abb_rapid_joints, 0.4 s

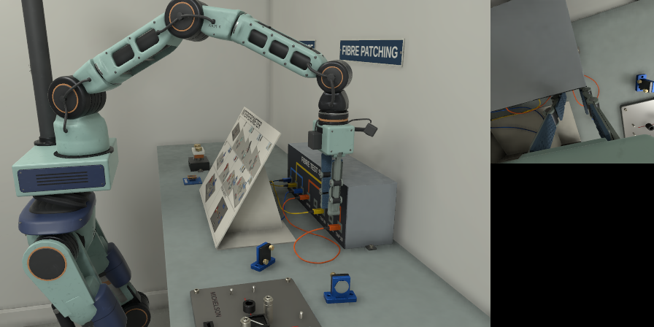R joints 25 55 -7 61 6 64 -32, 594 -311 106, 0 0 -100, 0 -100 0, 32. Torso joints 406. Base. Camera 226 -1198 460, 19 95 -27, 98 -20 -1
MoveAbsJ [25.5,55.2,-6.9,61.0,6.3,64.1,-32.2], vmax, fine, tool0;
g_MoveTo 32.0;
Set_torso [405.6];
Set_base [0.0,0.0,0.0];

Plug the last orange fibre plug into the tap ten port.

MoveAbsJ [27.0,50.2,-7.1,55.6,5.7,74.3,-33.1], vmax, fine, tool0;
g_MoveTo 38.0;
Set_base [0.2,-0.1,0.0];
